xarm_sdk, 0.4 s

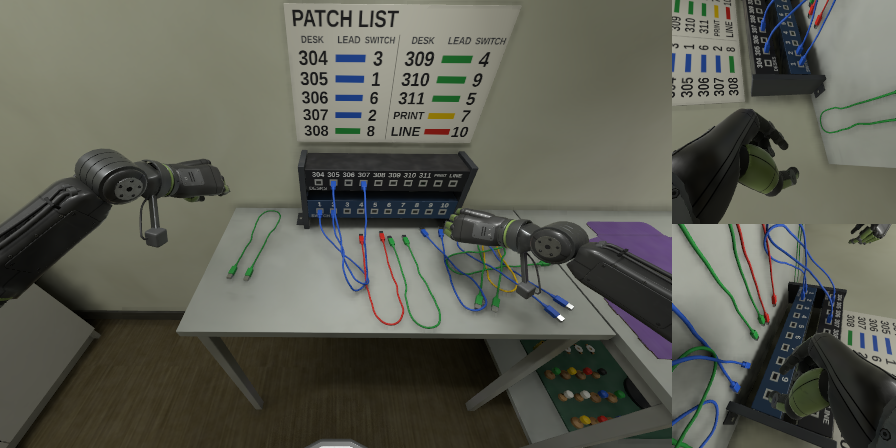R 579 -306 912, 81 -15 -57, 18 98 -1, 15, tips 15 25 125, 15 67 126, 6 43 74, -10 40 66, -22 39 60. L 593 303 1004, 63 31 -71, -46 89 -1, 15, tips 15 -26 124, 15 -68 125, 7 -43 74, -10 -40 66, -22 -39 59. Base. Head 0 42. Camera 105 9 1350, 75 0 -66, 0 -100 1
right.set_servo_cartesian([578.8, -306.4, 912.2, -179.1, 55.1, 170.3])
right.set_gripper_position(131)
right.move_thumb(15.2, 25.4, 124.7)
right.move_index(15.3, 67.1, 125.6)
right.move_middle(5.9, 43.4, 74.4)
right.move_ring(-9.9, 40.1, 66.4)
right.move_little(-21.6, 38.8, 59.9)
left.set_servo_cartesian([592.8, 303.2, 1004.1, -178.9, 44.9, -151.9])
left.set_gripper_position(135)
left.move_thumb(14.9, -25.6, 124.1)
left.move_index(15.4, -68.2, 125.1)
left.move_middle(6.7, -43.4, 73.8)
left.move_ring(-9.7, -40.3, 65.7)
left.move_little(-21.5, -38.9, 59.2)
base.move(0.0, 0.0, 0.0)
head.move(0.0, 41.6)

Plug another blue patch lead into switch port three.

right.set_servo_cartesian([578.9, -313.5, 909.2, -180.2, 54.9, 169.4])
right.set_gripper_position(132)
right.move_thumb(15.3, 25.5, 124.7)
right.move_index(15.5, 67.8, 125.5)
right.move_middle(5.8, 43.3, 75.0)
right.move_ring(-9.9, 40.2, 67.0)
right.move_little(-21.4, 38.8, 59.9)
left.set_servo_cartesian([594.0, 294.9, 1006.5, -179.5, 45.1, -152.4])
left.set_gripper_position(132)
left.move_thumb(15.1, -25.5, 123.7)
left.move_index(14.9, -67.6, 124.9)
left.move_middle(6.6, -43.6, 73.3)
left.move_ring(-9.7, -40.2, 65.8)
left.move_little(-21.0, -38.8, 58.4)
base.move(0.3, -0.2, 0.0)
